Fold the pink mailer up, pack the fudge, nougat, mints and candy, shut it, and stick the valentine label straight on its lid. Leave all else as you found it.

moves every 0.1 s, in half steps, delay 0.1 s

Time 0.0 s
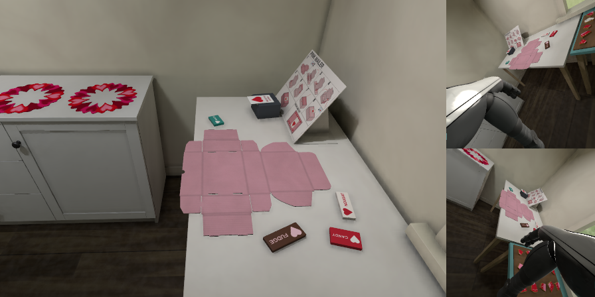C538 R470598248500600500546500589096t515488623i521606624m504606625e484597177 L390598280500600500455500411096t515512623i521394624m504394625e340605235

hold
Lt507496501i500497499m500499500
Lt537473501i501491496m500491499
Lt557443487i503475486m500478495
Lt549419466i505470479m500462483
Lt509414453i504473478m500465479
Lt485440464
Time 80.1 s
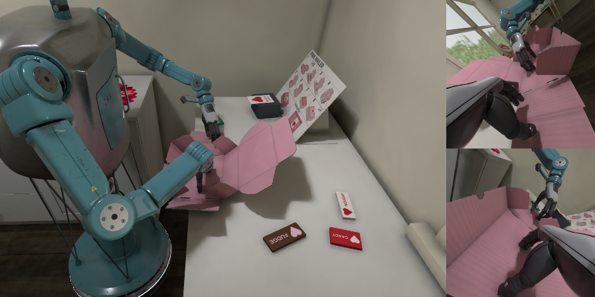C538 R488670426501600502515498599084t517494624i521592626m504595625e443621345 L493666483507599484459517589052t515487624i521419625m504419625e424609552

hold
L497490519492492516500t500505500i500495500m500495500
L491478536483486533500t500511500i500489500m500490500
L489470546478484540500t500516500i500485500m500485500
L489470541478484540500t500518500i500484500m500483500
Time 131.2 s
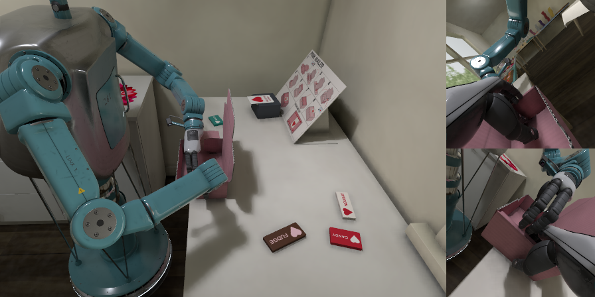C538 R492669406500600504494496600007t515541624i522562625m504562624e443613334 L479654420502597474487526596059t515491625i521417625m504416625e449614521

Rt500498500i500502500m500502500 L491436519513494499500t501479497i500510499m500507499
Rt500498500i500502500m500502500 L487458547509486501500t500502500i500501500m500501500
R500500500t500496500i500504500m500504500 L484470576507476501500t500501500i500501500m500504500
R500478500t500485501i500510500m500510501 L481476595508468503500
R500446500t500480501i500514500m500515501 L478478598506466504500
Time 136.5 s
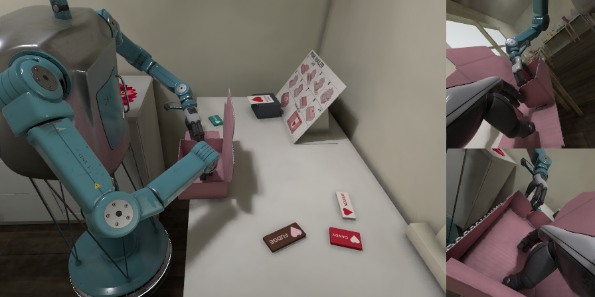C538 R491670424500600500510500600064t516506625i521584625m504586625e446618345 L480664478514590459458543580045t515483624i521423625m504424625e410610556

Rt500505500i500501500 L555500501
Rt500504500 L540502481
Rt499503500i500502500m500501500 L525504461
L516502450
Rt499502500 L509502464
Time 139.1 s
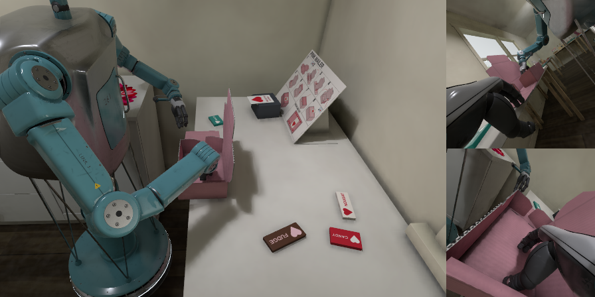C538 R491670424500600500510499600064t516506624i521584625m504586625e446618345 L457673517519580444457558569045t515483624i521423625m504423625e385607557

hold
hold
L502502499
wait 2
L533474480510502502500
L562448457518502506500
L579450441519502505500
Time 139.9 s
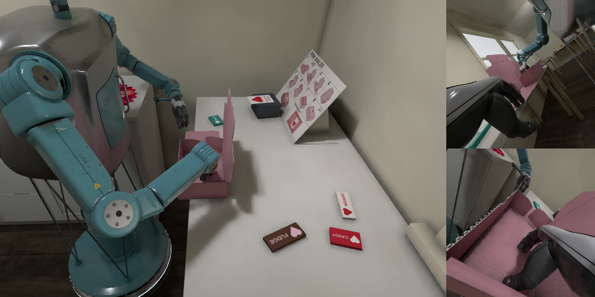C538 R491670424500600500510499600064t516506624i521584625m504586625e446618345 L461669514517583447458555572045t515483624i521423625m504423625e388604560

L583468435514502503500
L586486431510502502500
L586496427509502501500
L582502427509502501500e579530471
L574502428e576526468
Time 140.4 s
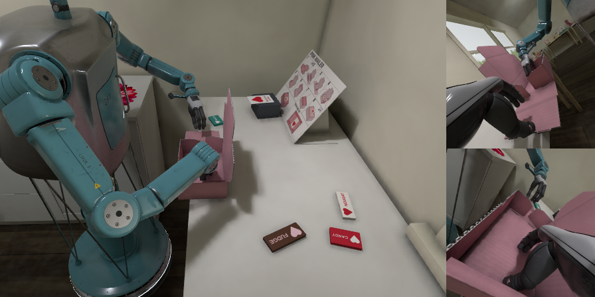C538 R491670424500600500510499600064t516506624i521584625m504586625e446618345 L482664497514589457458545579045t515483624i521423625m504423625e407610557

L549504425504500500500
L522504424
L503502425
L499502429
L503502434
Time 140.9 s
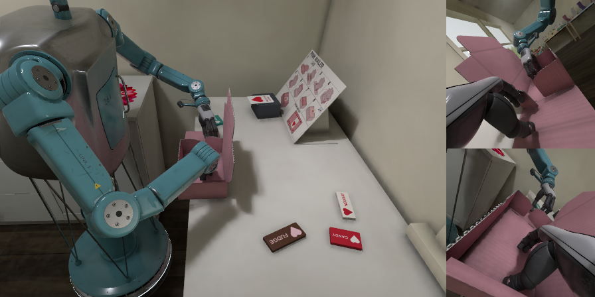C538 R491670424500600500510499600064t516506624i521584625m504586625e446618345 L490665478514590459458543580045t515483624i521423625m504423625e417614550

L510502442
L509500464
L504500494
L496500536
L488498574
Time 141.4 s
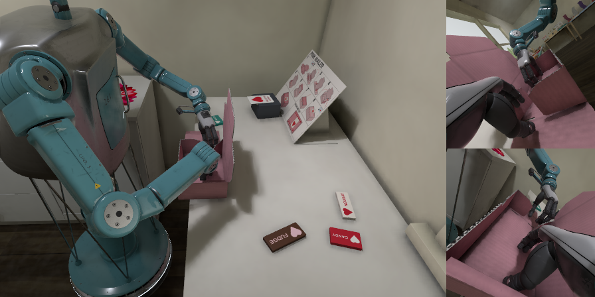C538 R491670424500600501510499600064t516506624i521584625m504586625e446618345 L491665469514590459458543580044t515483624i521423625m504424625e418616548

L479498595498500501500
L471496597497500499500
L455498590496500500500e443466539
L440500584494498500500
L434504582494498500500
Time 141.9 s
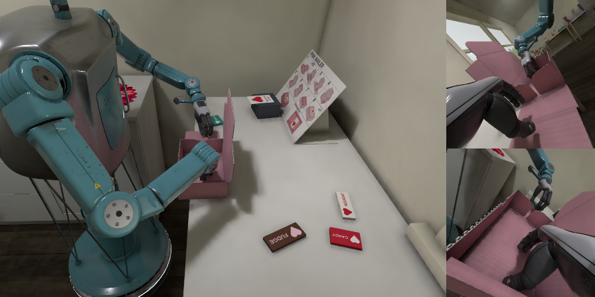C538 R491670424500600500510499600064t516506624i521584625m504586625e446618345 L483663492515589457458545579045t515483624i521423625m504424625e404608558

L432506581494498500500
L433512578491498499500
L431522574488498498500
L429542564483498496500e450506490
L435554551481498495500
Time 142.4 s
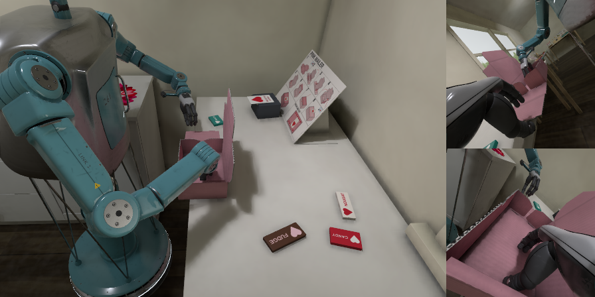C538 R491670424500600500510499600064t516506624i521584625m504586625e446618345 L465666512517585450457552574045t515483624i521423625m504424625e388603561

L458542529
L484520509496500500500
hold
hold
hold
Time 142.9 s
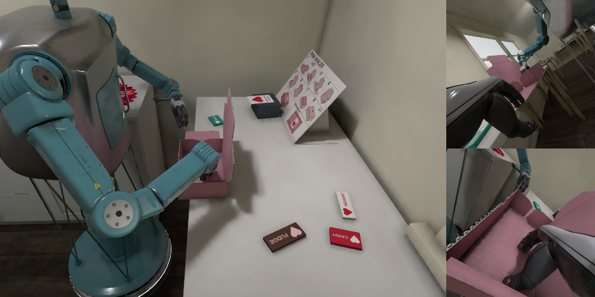C538 R491670424500600500510499600064t516506624i521584625m504586625e446618345 L457673517519580444458558569045t515483624i521423625m504424625e386607558

L511542489490506498500
L520578476480510493500
L523570467481508495500
L522538469490506498500
L522514469
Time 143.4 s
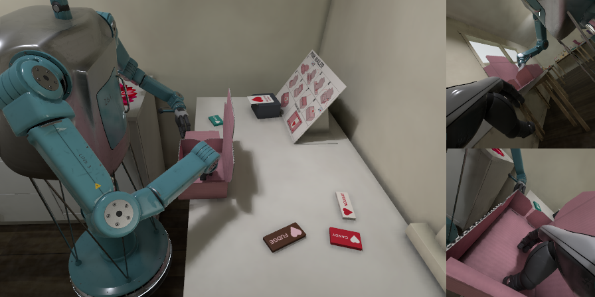C538 R491670424500600500510499600064t516506624i521584625m504586625e446618345 L461684511519573434464568564045t515483624i521423625m504424625e397620547

L525502466
R497520497 L521486472497500499500
L511472480497500497500
R497522497 L504452490496500495500e477480523
L504436488498502494500
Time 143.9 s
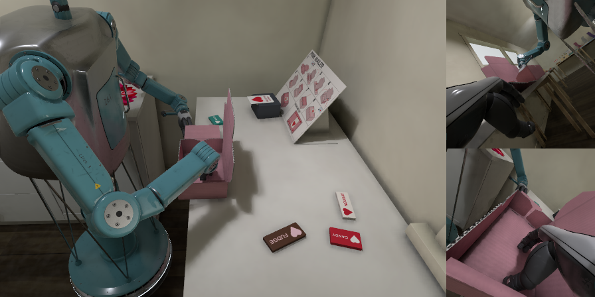C538 R491670424500600501510499600064t516505624i521584625m504586625e446618345 L465679505520571432465570563044t515483624i521423625m504424625e396620547

L511434476506506493500
L524436464514510492500
L537440459522512495500
L544442460528514499500
L548444458529516503500
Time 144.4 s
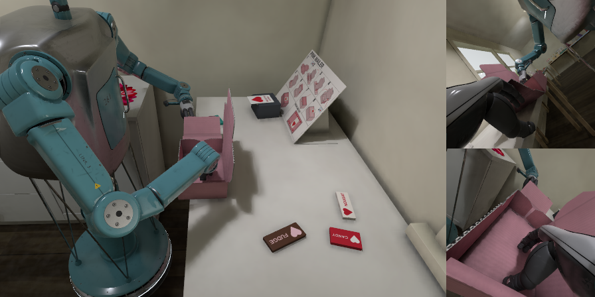C538 R491670424500600501510499600064t516505624i521584625m504586625e446618345 L471663497517579441474561575044t515483624i521423625m504424625e397612555

L548444458532516504500m499499500
L544444455535518507500
L541446453540518507500
L537450448540514507500m500499501
L529454445538512508500
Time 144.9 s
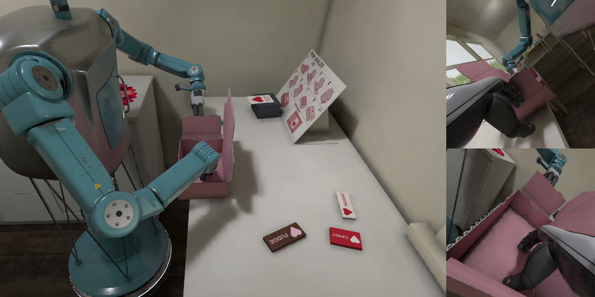C538 R491670424500600501510499600064t516505624i521584625m504586625e446618345 L481650486506595468485532594045t515483624i521423625m503424625e417604558

L519462442535508507500e581488477
L513472438532506504500e576492468
L512486436525506503500
L513500438516506502500m501499499
L515520444503504501500
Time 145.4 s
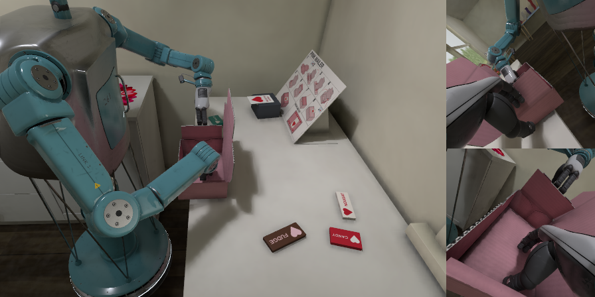C538 R491670424500600501510499600064t516505624i521584625m504586625e446618345 L484644473501600492490508599044t515483624i521423625m504425626e433603552

L517538452494504500500
L515550463489504500500
L515554474488502498500
L509560481502500499500i500497501
L505560485518500501500
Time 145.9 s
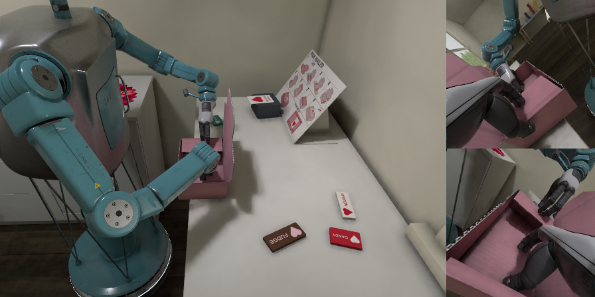C538 R491670424500600500510500600064t516505624i521584625m504586625e446618345 L488655462501599488493512599045t515483624i521424625m505423625e438611541

L502540490m499499501
Li500501500
L503504501502500499500t500498500m499499501
Lt500493499i500504499m500502499
Li500505499m500503499
